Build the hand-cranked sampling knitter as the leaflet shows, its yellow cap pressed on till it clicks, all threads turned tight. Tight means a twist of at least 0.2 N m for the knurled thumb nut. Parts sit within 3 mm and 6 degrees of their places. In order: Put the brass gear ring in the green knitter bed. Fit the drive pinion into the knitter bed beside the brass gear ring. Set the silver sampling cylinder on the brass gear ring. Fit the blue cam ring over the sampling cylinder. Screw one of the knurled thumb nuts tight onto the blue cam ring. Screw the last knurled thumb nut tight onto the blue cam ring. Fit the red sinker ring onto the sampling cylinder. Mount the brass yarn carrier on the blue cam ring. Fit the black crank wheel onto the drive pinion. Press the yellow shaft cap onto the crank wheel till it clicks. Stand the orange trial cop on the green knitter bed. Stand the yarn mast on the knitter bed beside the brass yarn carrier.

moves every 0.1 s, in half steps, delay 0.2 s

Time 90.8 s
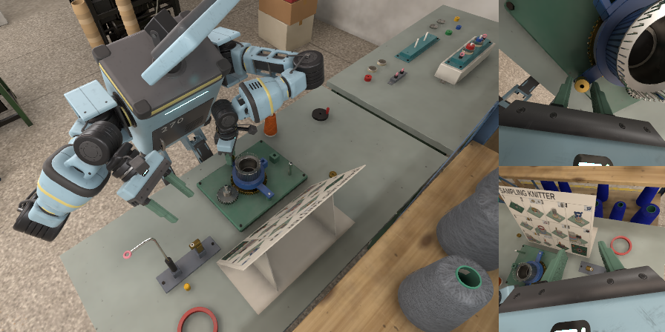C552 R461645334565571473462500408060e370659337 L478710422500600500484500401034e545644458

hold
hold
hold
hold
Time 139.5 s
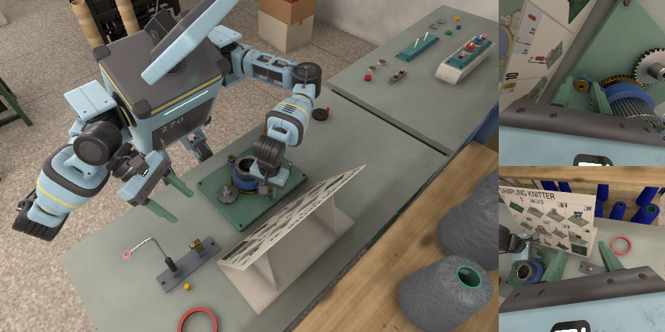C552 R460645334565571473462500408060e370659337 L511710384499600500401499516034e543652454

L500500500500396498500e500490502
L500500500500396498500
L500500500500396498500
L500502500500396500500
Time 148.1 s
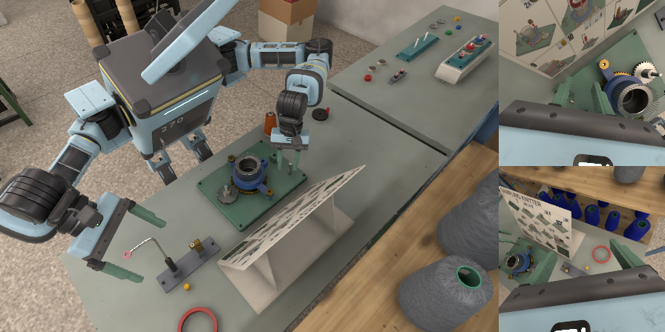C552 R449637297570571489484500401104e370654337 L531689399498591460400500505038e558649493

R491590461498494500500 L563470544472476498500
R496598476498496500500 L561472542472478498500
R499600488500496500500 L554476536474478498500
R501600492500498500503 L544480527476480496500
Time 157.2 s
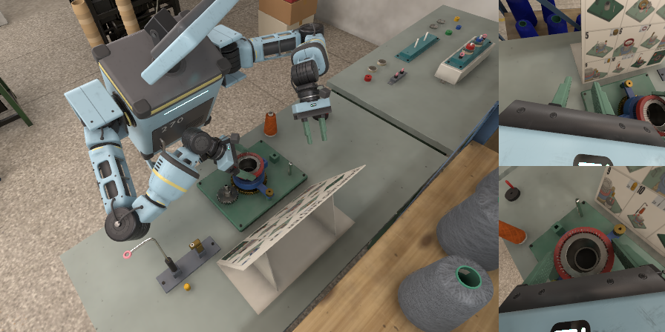C552 R496700405569571514519500402106e407694349 L551679413519570431403500474038e556654524

R498514500
R498506500
hold
hold
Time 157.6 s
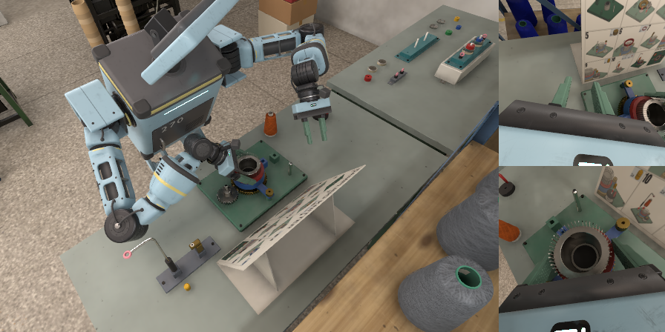C552 R496704405569571514519500402106e405696350 L551679413519570431403500474038e556654524

R500504500500498500510
hold
hold
hold
hold
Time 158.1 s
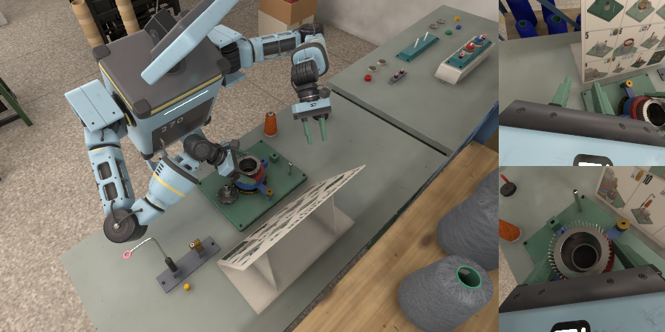C552 R496704405570570514520500402106e405696350 L551679413519570431403500474038e556654524

hold
R496502500
R490500497
R484500497
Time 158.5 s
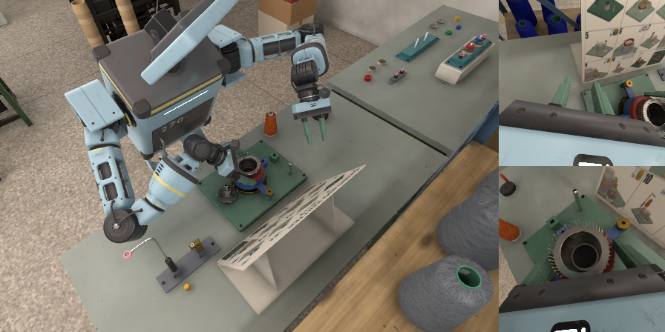C552 R496704405570570514520500402110e405696350 L551679413519570431403500474038e556654524

R484498497
R488498497
hold
hold
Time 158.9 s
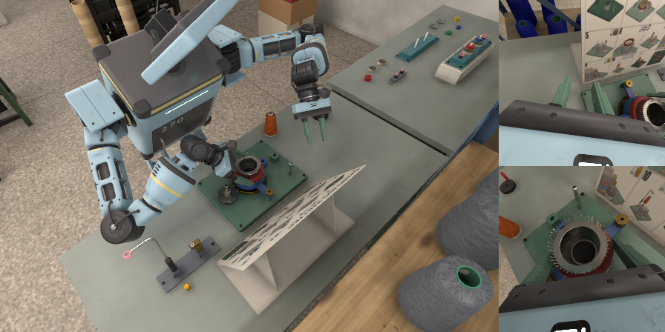C552 R493704404570570514520500402110e402696349 L551679413518570431403500474038e556654524

hold
R486486499500502500500e497486492 L500500500500506500503
R472470492500504500500 L494500496500514500500
R461452479500512500500 L471504480500522500500e503492484
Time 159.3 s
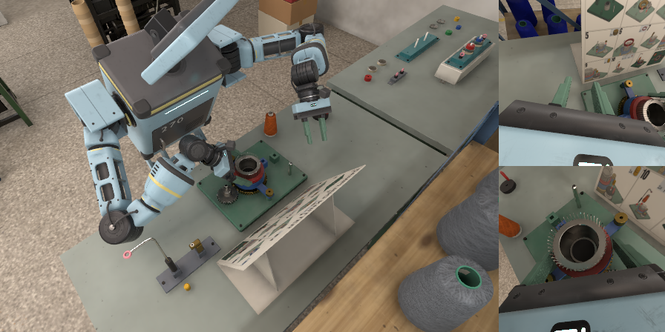C552 R492703404569571514519500402110e402695348 L551679413517570431403500476041e556654525

R452442465500518500500 L445508460500528500500
R451436449500520500500 L428510443500530500500
R456434439500520502500 L418514436500528502500
R460434435500518502500 L414514434500526502500
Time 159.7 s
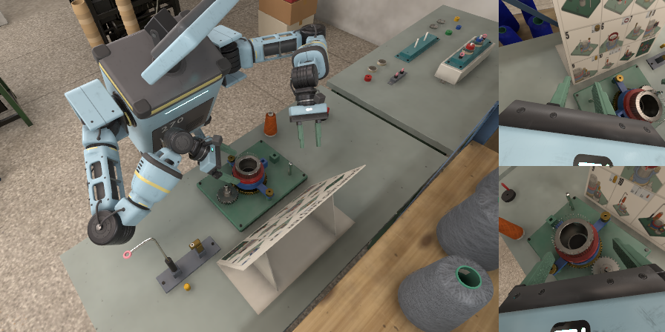C552 R482691397571570506508500400110e396687343 L541681405504571429400501495041e558654517

R461434433500516500500 L416514434500526500500e504498414
R459434431500516500500 L416514436500526500500e498498412
R459434431500516500500 L414512436500526500503e494504411
R461434433500516500500 L414512436500526500500e490504413
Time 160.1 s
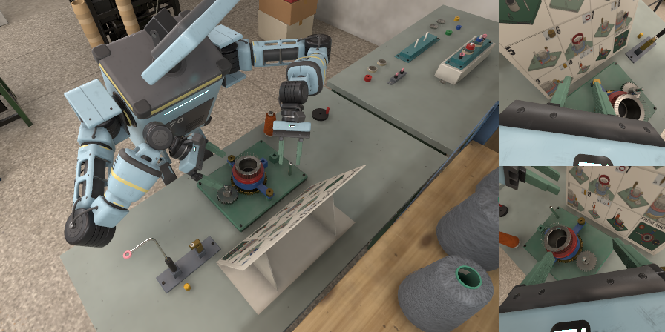C552 R473676382571571497495500400110e386677339 L523684390489571430401500515041e559654498

R461436433500516500500 L416514436500526500500e482504411
R461436433500516500500 L416514436498524500500e476506410
R461436433498516502500 L416514436498524502500e472508414
R461434433498516502500 L416512438500526502500
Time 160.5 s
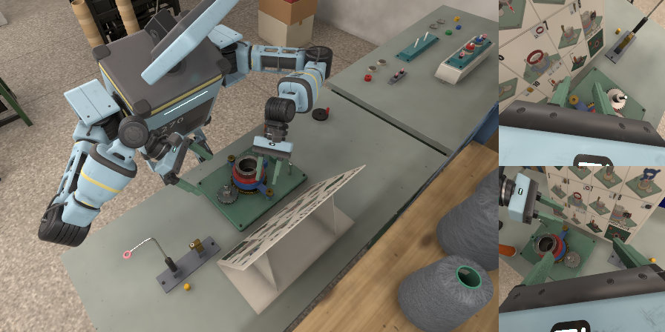C552 R464662368570571488483501401110e375668337 L504687375476571433406500534044e555655478

R461434433500516500500 L416510438500526500500
R459436433500516500500 L416514438500526500500
R459434433500516500500 L418512436500526500500
R459434433500516500500 L418514438498526500500
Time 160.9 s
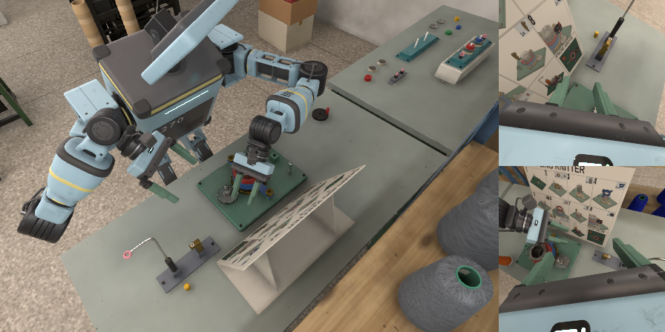C552 R454645351567571479470500405110e368661337 L483690360462571441416500554044e547658459

R459436433500518500500e474464504 L420518440498526500503
R459440431498518500500e471456508 L428522447500528500500
R457446429498518500500e467460510 L441526458500528500500
R455466427500522500500e461474511 L460526471498520502500
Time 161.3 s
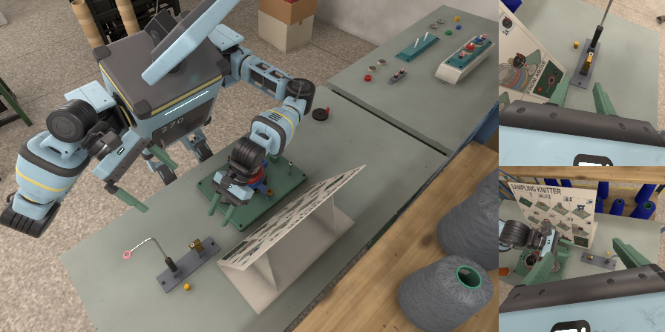C552 R446633338564571471459500409110e363653338 L469694348452571449427500568047e533663442

R457498431500524500500 L477530484500510500500
R473540456498518500500 L491516491500504500500
R489576483500512500500
R496572498500508500500 L500500500
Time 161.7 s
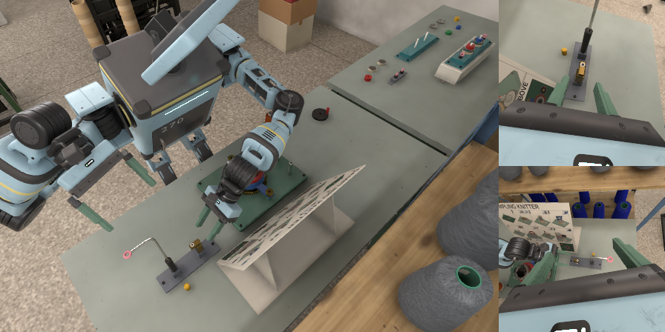C552 R438633324559571462446500416110e354652341 L462699344446571454435500576047e526667437

R500548502
R500524502500502500500
hold
hold
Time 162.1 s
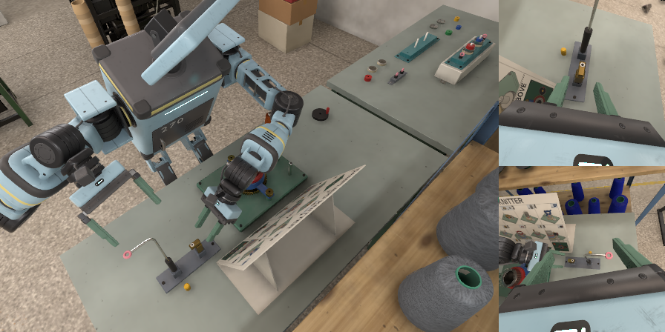C552 R438644324558571460443500418110e348656343 L462699344446571454434500576047e526667437

hold
L494512494
L489524485498498500500
L481532479
L478534476500498500500
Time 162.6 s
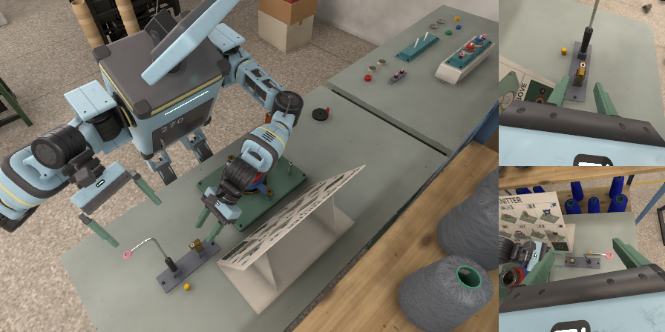C552 R438644324558571460443500418110e348656343 L462701343446571454434500575047e525668436

L477530480500498500500
L483522487
L491516489
L493512491
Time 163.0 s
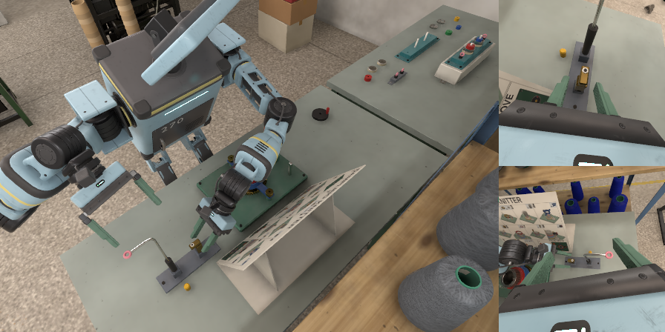C552 R438644324558571460443500418110e348656343 L457707338447571453433500574047e519671433

L496506496
L498502500
L500500500500500500492
L500500500
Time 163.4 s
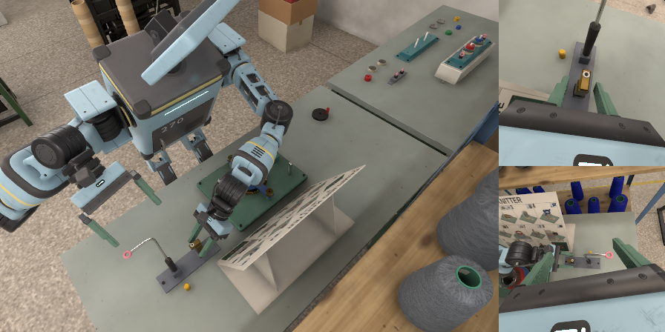C552 R438644324558571460443500418110e348656343 L456710337447571453433500574047e518672432

L498500500500500500492
hold
L500500500500500500492
hold
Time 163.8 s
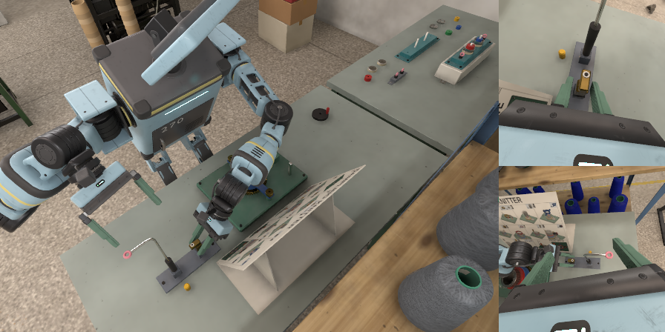C552 R438644324558571460443500418110e348656343 L456710337447571452433500574032e518672432

L500500500500500500492
hold
L500500500500500500492
hold
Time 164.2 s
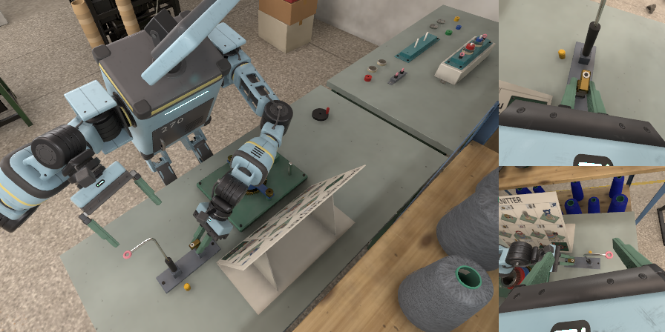C552 R438644324558571460443500418110e348656343 L456710337447571452433500574020e518672432

L500498500
L500490500
L500478500
L500464500
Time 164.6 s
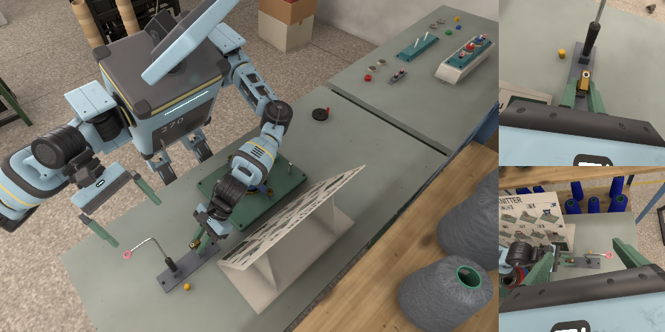C552 R438644324558571460443500418110e348656343 L456709337447571453433500574020e518672432

L502458500
L502464500
L500474500
L498484500
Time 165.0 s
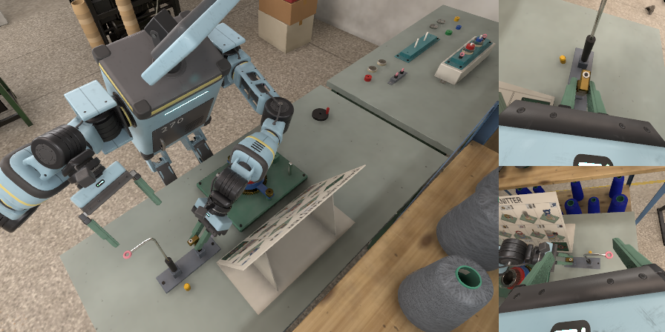C552 R438644324558571460443500418110e348656343 L456701337447571453433500574020e518668432

hold
hold
hold
L502482500
L502460500
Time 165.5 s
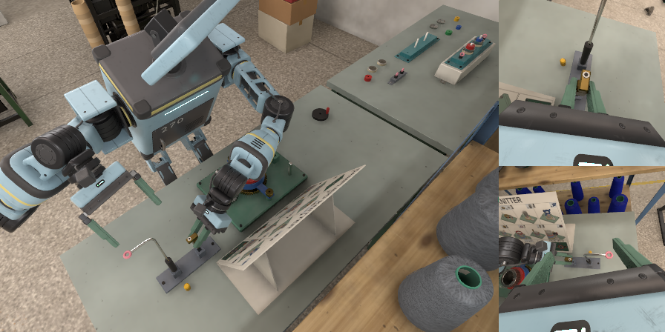C552 R438644324558571460443500418110e348656343 L456699337447571453433500574020e518667432

L502432502
L507414509
L528420532e537450523
L552440558
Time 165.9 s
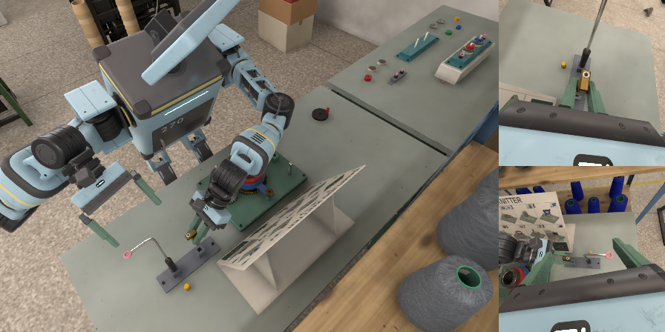C552 R438644324558571460443500418110e348656343 L456689337447571453433500574020e519660432

L567466573
L573484579
L572494583
L572498583
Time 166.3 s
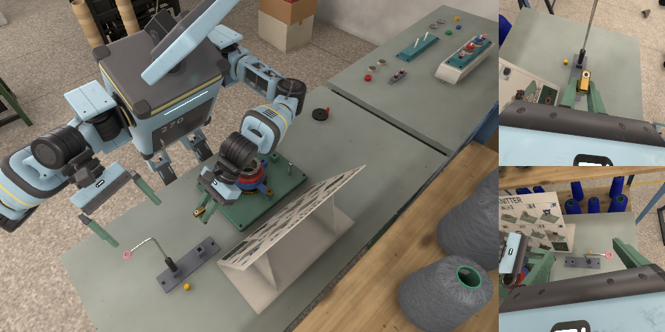C552 R438644324558571460443500418110e348656343 L467678350448570452433501574020e535655444

L572502583502500500500
L572502583
L572502583
L572502583
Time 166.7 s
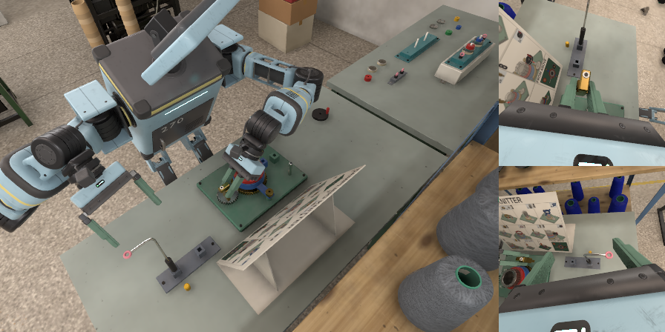C552 R438644324558571460443500418110e348656343 L483677368448571452433500574020e549657462

L574502583e537508597
L574500583e531506600
L572502583e525508604
L572504583
